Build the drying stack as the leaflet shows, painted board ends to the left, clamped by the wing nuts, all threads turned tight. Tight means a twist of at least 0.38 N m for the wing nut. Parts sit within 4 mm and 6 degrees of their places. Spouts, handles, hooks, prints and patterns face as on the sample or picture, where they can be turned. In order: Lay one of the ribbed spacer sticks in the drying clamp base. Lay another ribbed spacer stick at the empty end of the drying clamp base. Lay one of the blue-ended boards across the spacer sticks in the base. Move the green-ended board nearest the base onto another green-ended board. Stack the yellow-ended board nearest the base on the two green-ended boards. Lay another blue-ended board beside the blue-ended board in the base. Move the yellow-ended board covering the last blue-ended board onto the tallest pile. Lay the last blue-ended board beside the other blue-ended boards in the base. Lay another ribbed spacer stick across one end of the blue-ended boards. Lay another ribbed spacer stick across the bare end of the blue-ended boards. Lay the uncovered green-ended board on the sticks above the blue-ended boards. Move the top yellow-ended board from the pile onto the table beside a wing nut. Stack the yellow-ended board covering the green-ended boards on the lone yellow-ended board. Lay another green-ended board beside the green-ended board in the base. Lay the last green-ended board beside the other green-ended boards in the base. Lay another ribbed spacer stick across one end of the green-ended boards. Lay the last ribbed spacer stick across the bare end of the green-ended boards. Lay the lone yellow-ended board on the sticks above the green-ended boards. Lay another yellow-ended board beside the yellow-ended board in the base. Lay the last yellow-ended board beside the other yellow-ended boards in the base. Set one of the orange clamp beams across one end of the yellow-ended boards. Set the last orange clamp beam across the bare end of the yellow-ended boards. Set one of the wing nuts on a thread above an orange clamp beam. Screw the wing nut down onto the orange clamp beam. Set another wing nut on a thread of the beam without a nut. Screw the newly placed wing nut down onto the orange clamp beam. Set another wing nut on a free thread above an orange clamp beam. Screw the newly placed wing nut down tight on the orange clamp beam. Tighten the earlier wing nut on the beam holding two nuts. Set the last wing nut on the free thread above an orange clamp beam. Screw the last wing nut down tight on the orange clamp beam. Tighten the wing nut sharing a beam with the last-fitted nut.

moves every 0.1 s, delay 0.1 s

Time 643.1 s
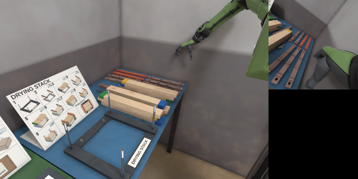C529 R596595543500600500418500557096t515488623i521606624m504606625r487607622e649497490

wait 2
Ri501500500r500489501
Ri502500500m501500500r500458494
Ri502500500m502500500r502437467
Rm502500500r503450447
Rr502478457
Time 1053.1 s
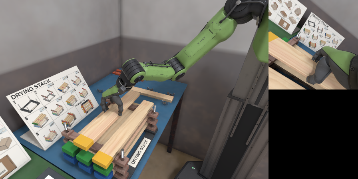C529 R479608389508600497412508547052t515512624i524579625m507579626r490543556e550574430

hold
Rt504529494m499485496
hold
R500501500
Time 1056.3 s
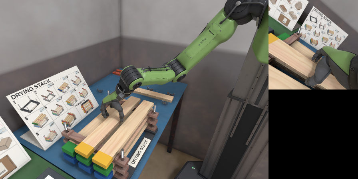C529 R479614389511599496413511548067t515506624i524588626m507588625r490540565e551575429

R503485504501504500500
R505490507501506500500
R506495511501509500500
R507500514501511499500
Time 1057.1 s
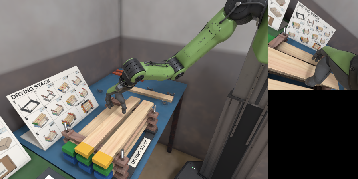C529 R483608397509599496425510566067t515506624i524588626m507588625r490540565e550574433

R500500500500500500500
hold
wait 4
B500500497
B501500487
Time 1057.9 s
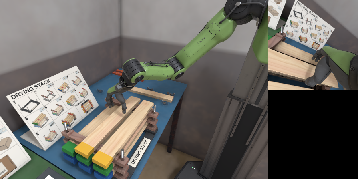C529 R483609397509599496426509567067t515506624i524588626m507588625r490540565e550574433

B502500472
R500500501 B504500457
R500500502500501500500 B505500446
B505500436
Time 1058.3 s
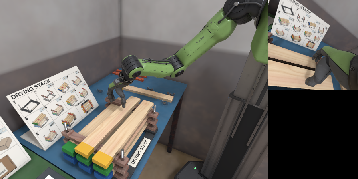C529 R483609412509600496433509574067t515506624i524588626m507588625r490540565e552574439

B505500430
R501500501 B506500426
B506500426
B506500428
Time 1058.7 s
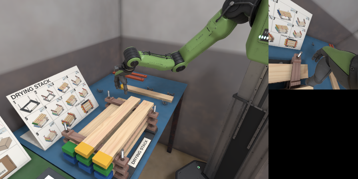C529 R486609444508600494451509586067t515506624i524588626m507588625r490540565e559574456

B505500433
B505500441
B504500452
R500499499 B503500464
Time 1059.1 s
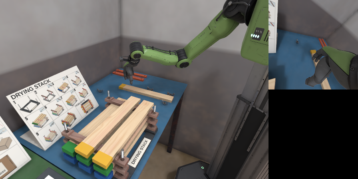C529 R495609472506600492468509594067t515506624i524588626m507588625r490540565e570574470

B502500479
R500499499
R500499498500499500500
R500500499
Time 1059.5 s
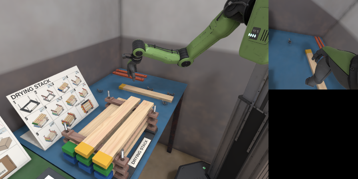C529 R499609479506599492473509596067t515506624i524588626m507588625r490540565e574574475

hold
hold
R505503505501505500500t500501500i500499500m499498500
R510507510501510501500t500503500
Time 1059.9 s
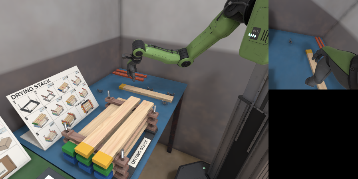C529 R498609479506600492472509596067t515506624i524588626m507588625r490540565e574574475

R515511514502514501500t500512500i499495500m500495500r500500499
R517513518503517502500t500503500i500499500m500499500r500500501
R518515520503518502500t500512499i499493499m500493499r500500499
R519516521504518502500t500496500i500499500m500499500r500500501
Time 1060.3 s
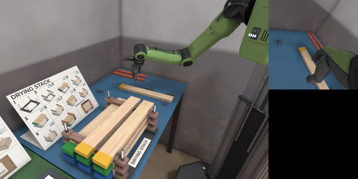C529 R505614485502600494494506600057t515513625i524585626m506585625r490540566e577574477

R519517521504517502500t500496500
R519518521504517501500m500503501
R521520521505517501500i500501500
R522523521505517500500
